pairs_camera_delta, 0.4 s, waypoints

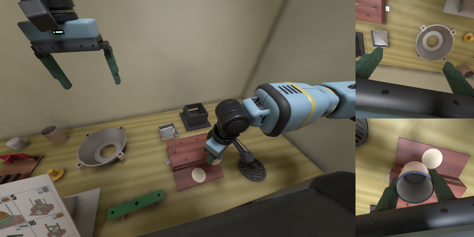R 142 141 454, 2 70 71, -75 48 -46, 54. L -220 -97 305, 0 71 70, -98 15 -15, 110. Base. Head -12 45. Camera 569, 0 -71 -71

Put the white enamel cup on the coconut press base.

R: position x=-45 y=+63 z=+38 rotation rx=+0.1 ry=+1.8 rz=+1.9 grip=-6 | L: position x=+0 y=-1 z=-1 rotation rx=+0.1 ry=+0.0 rz=+0.0 | base forward=+0 left=+0 turn_left=+0.0 | head pan=+0.1 tilt=+0.0
